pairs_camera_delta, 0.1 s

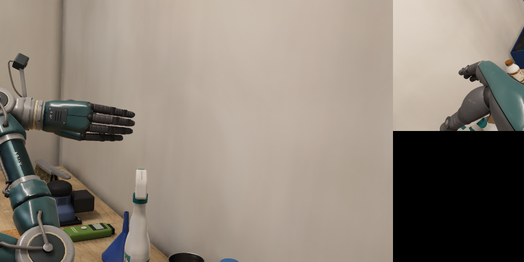R -182 -31 1128, 64 9 76, 76 6 -64, 96, tips 15 -12 123, 21 106 124, 4 106 125, -13 107 122, -28 104 102. Camera 1492, 8 -98 -20

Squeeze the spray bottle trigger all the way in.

position x=+3 y=+19 z=+13 rotation rx=-3.7 ry=+6.3 rz=+4.9 thumb thumb_x=+0 thumb_y=+0 thumb_z=+0 index index_x=+0 index_y=+0 index_z=+0 middle middle_x=+0 middle_y=+0 middle_z=+0 ring ring_x=+0 ring_y=+0 ring_z=+0 little little_x=+0 little_y=+0 little_z=+0
